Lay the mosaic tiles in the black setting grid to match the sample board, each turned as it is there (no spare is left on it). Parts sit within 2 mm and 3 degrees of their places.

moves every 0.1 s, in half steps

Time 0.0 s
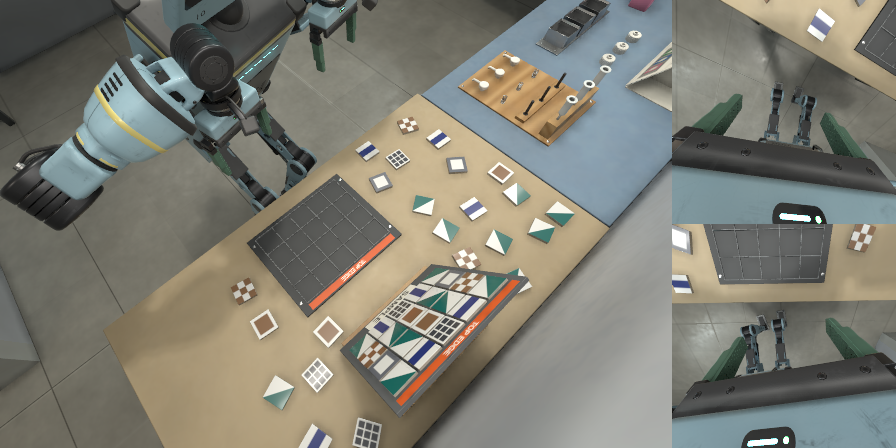C565 R450638356500600500442500419110e388607316 L494642429499600501441500419110e535603492

R500500500500500500460 L500500500500500500460
R500500500500500500460 L500500500500500500460
R499500498500500500460 L501500502500500500460
R494500492500500500469 L510500510500500500466
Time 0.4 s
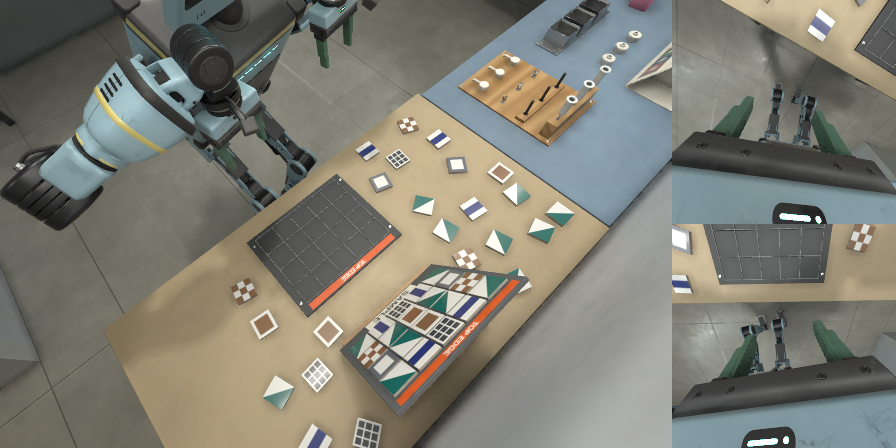C565 R450638356500600500442500419072e388607316 L494642429499600501441500419074e535603492

R486500486 L525500524
R474500475 L541500544
R462500464 L559500562
R453502456 L569500578
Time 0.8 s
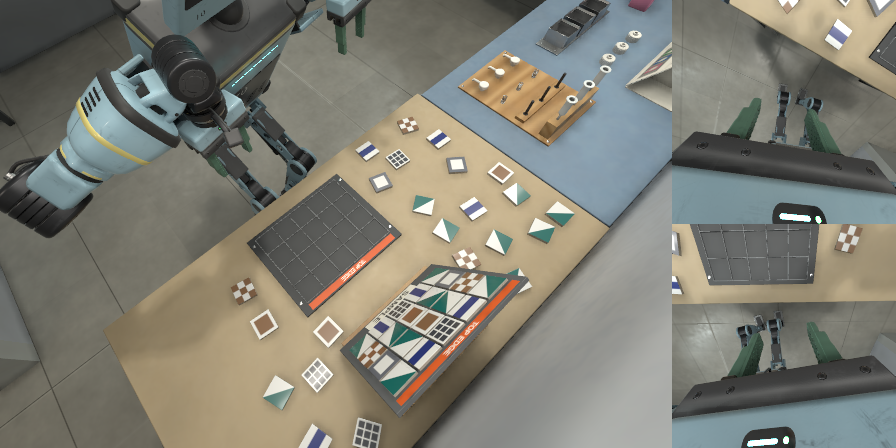C565 R443638349500600500442500419062e381610315 L505642440499600500441500420062e536608504

R449504451e438528497 L574500586e493540604
R449518448e435534500 L574506589e486542608
R449540448 L571518595
R451566450500502500500 L567542593500500497500
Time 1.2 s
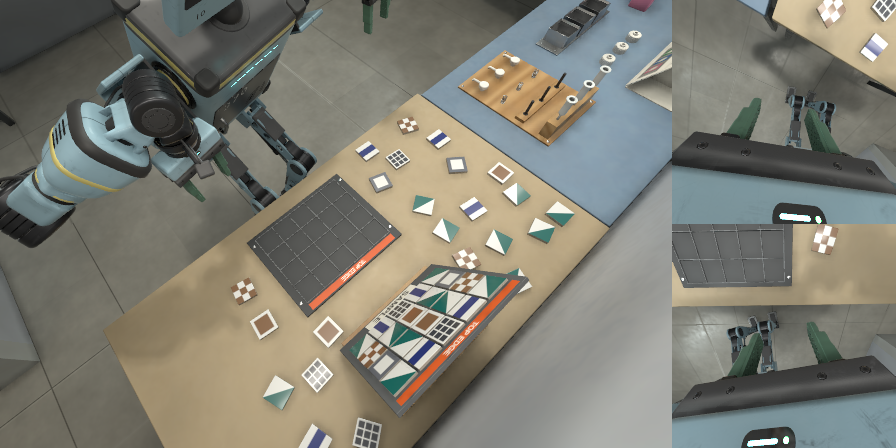C565 R432644338500600500441500419062e366619314 L520645460499600500441499420062e534618527

R453588453 L562572591
R460596461 L551590580
R467592470 L540594563
R479576478 L527582542
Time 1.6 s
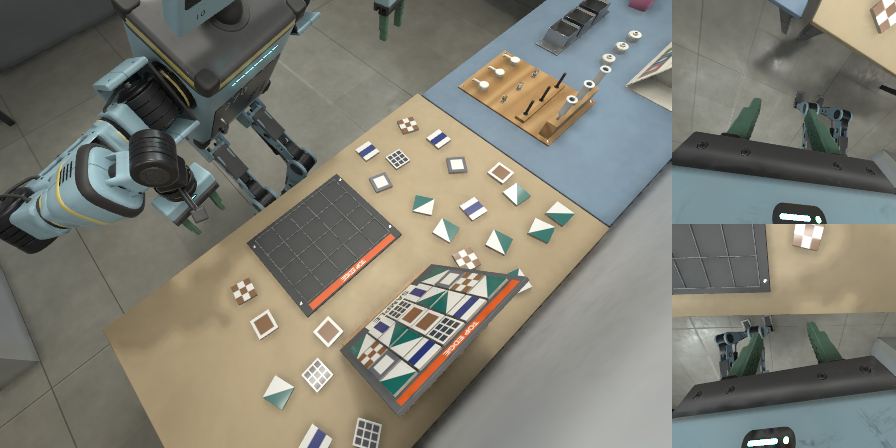C565 R423665330500600500441500419062e352632316 L531664476500600500441499420062e524633547

R489554486 L515560524
R495530494 L506534511
R499512498 L501514504
R500502500
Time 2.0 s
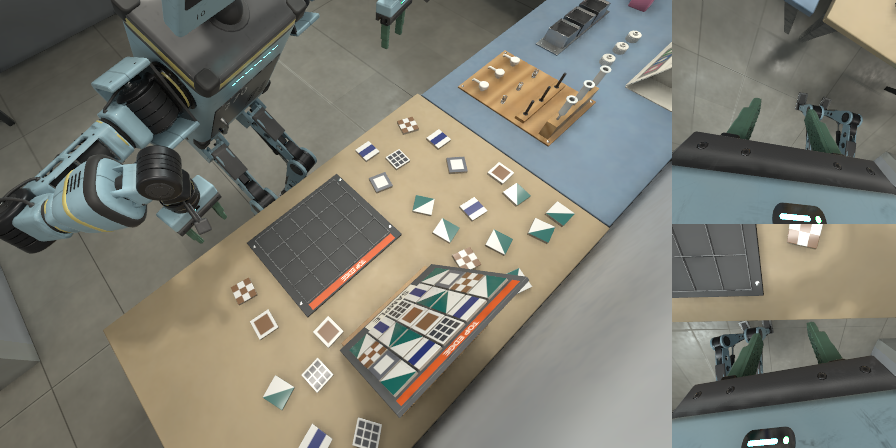C565 R422670329500600500441500419062e348635318 L532671478500600500441500420062e521636551

hold
hold
B503498494
B512492479
B522484462
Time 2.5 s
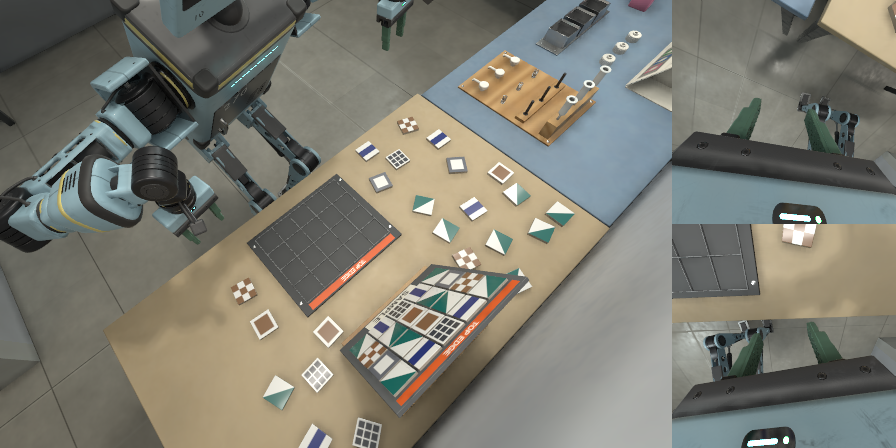C565 R420670327500600500439500421062e345635317 L533670473500600499439500421062e524636546

B530477449
B532475444
B529478449
B522484462
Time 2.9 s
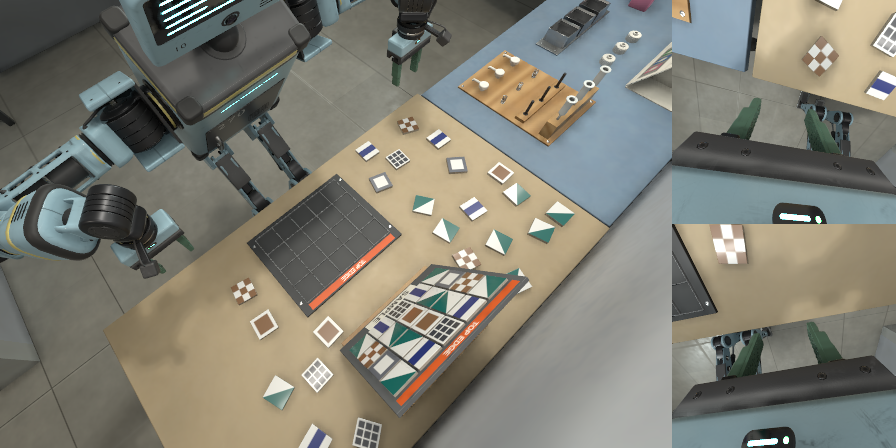C565 R405671311500600500428500430062e328635313 L538671440500600500428500431062e541636510

B511493481
hold
hold
hold
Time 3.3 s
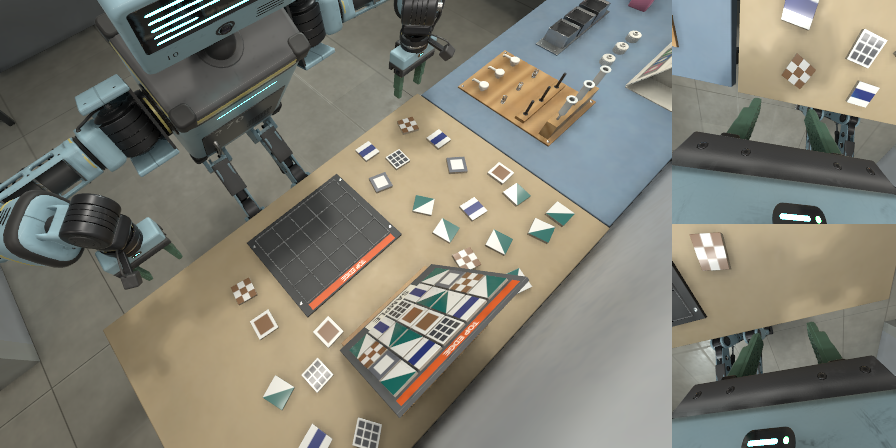C565 R400670307500600500425500434062e325635312 L539670429500600500425500434062e544636503

hold
hold
hold
hold
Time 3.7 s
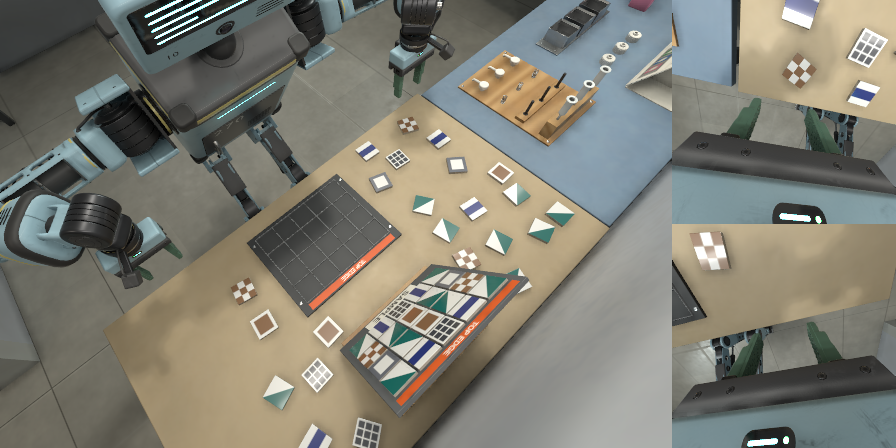C565 R400670307500600500425500434062e325635312 L539670429500600500425500434062e544636503

hold
R505500496 L500500497500502500500
R517500491 L502504491500510500500
R535500481500502500500 L506512482500520500500
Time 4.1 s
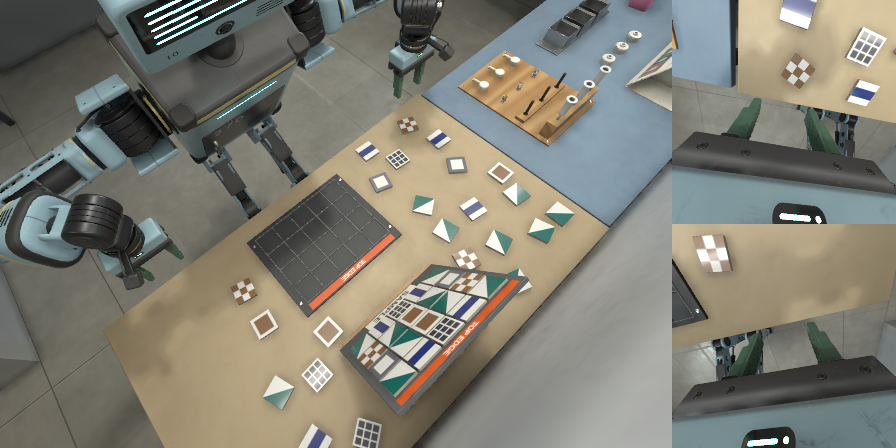C565 R401670306500600500425500434062e326635311 L539671428500600500422500437062e544636502

R557500469500504500500 L509530469500534500500
R576500458500506500500 L509548462500544500500
R588500452500506500500 L510558465501540498500
R594500451500504500500e592476460 L506560472501532498500
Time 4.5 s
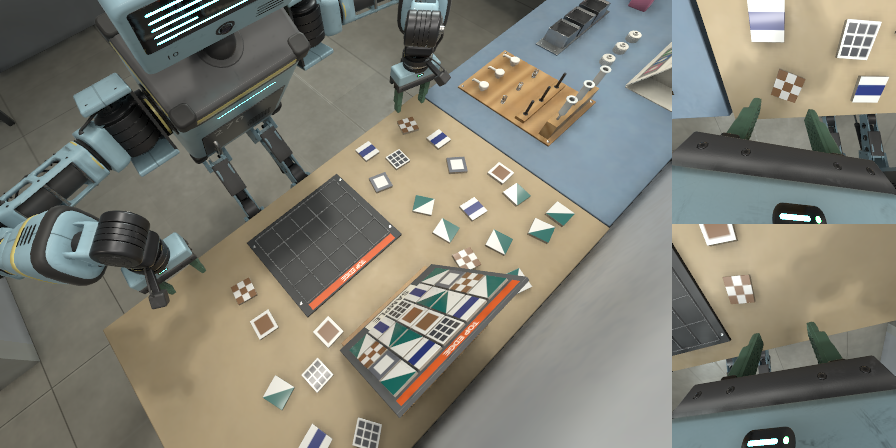C565 R417670298500600501422500437062e341631302 L541680421500600500408500461062e547637497

R596504448498506499500e591474467 L504548482500520500500
R596510448498506499500 L502534491500510500500
R591528452498504499500 L502516497
R584546454498504499500 L501504498
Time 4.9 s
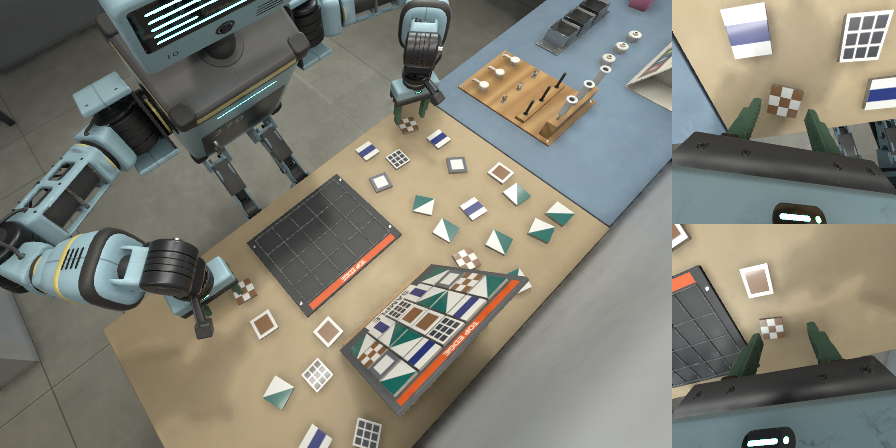C565 R438673287500600501420500440062e361628296 L541688418500600501404500470062e548639494

R568558462498504499500
R551560471498504499500
R532550482
R517534491
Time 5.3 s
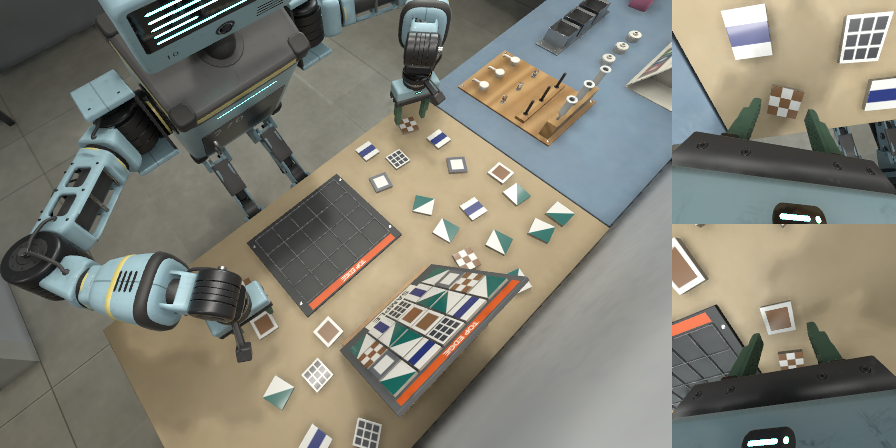C565 R450686280500600500419500442062e373632294 L542688418500600500405500470062e548639494

R506516495
hold
hold
hold
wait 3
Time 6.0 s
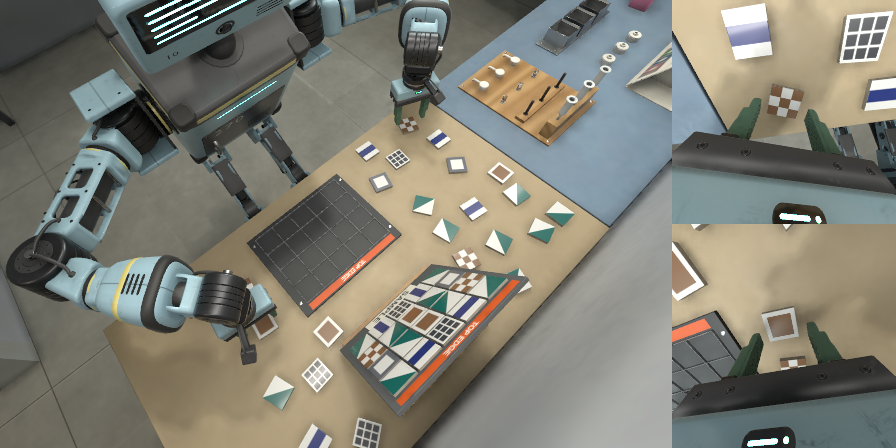C565 R450688280500600500419500442062e374633294 L541688418500600500405500470062e548639495

L500508497
L501518496
L501522496
L501524496
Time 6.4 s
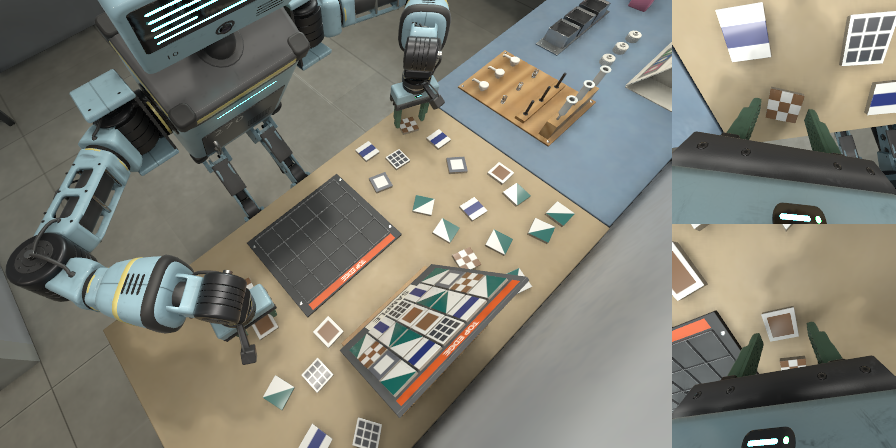C565 R450688280500600500419500442062e374633294 L542691418500600501405500470062e549639494

L501520496
L501514498
L500506500
L500502500498500499482
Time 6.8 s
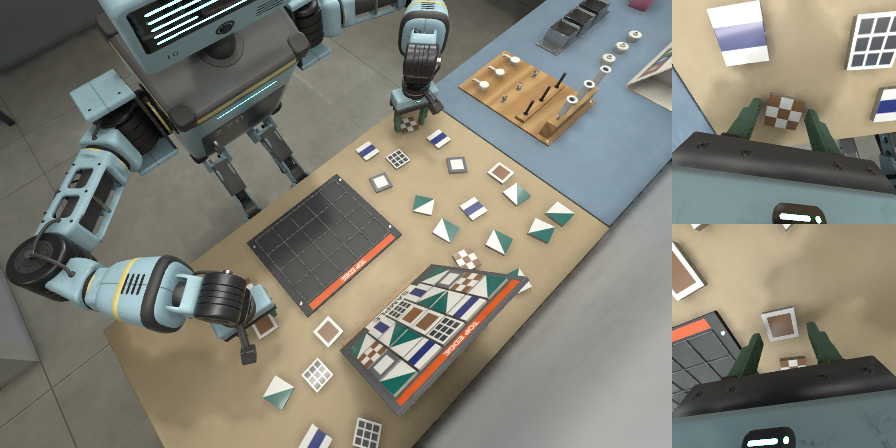C565 R450688280500600500419500442062e374633294 L542694417500600500405500470062e549640494

hold
hold
hold
L500498500
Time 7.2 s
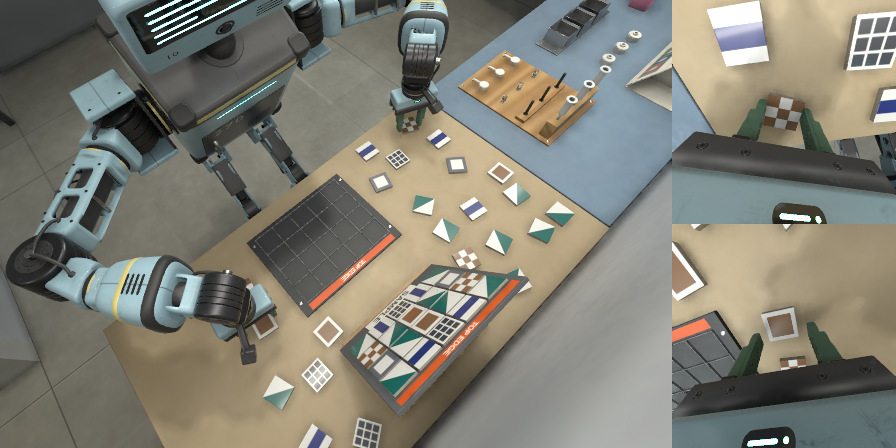C565 R450688280500600500419500442062e374633294 L542694417501600500405501470047e549640494

L500482500499500502495
L496464495
L489460479500498500500
L479464458503494500500
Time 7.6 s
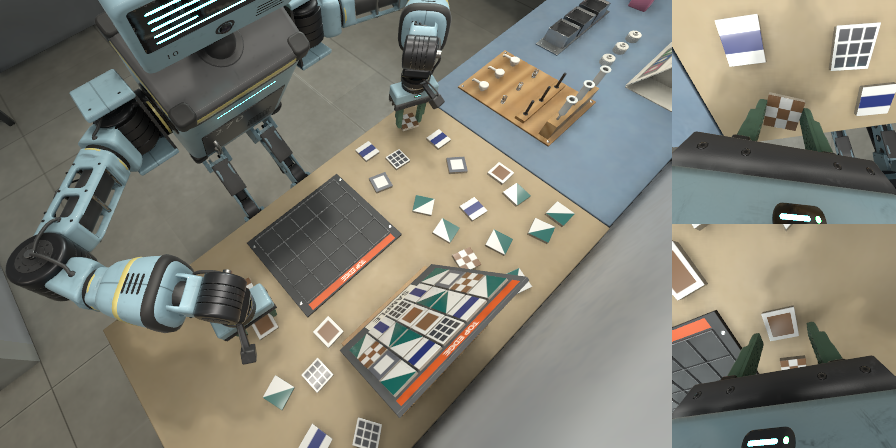C565 R450688280500600500419500442062e374633294 L540687414500600500405500469047e550639492

L467470431500488500500e527480417
L456478407500484500500e528476392
L448486394500484500500e523482373
L446494387499482502500e514490371
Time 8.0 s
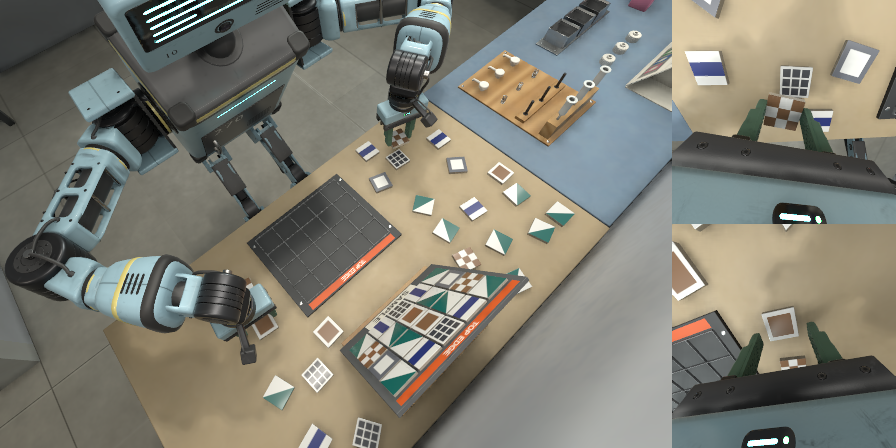C565 R450688280500600500419500442062e374633294 L530683394500600501409500458047e555635469

L443498385497480500500e502490370
L443498385498482499500e491488371
L444498386498482499500e478492372
L444504386499482502500e469496377
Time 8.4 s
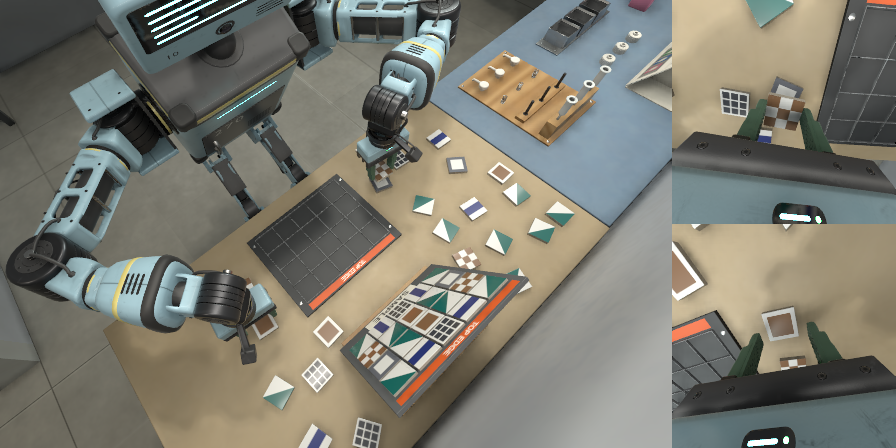C565 R450688280500600500419500442062e374633294 L518683368500600501416501445047e553633440

L446508390499482502500e462494389
L452510399497484500500
L461512417498486499500
L471514437498490499500
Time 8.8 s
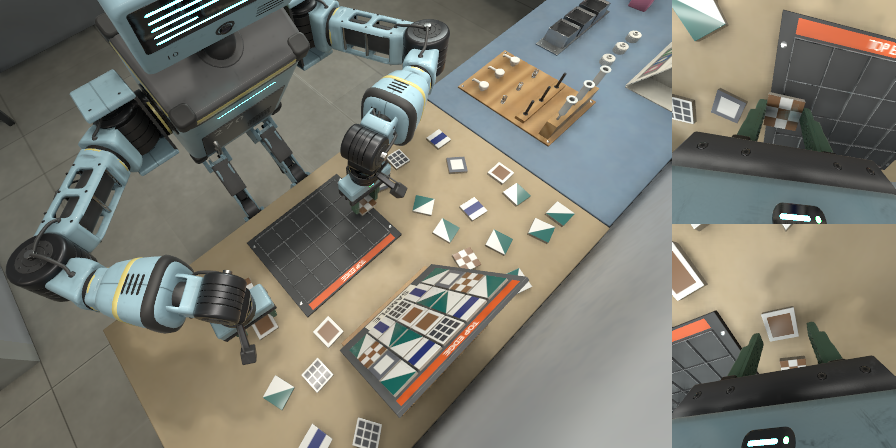C565 R450688280500600500419500442062e374633294 L508685350500600501423501436047e544633418

L482512461497494500500
L492508481
L498504493
L500500497500500500500
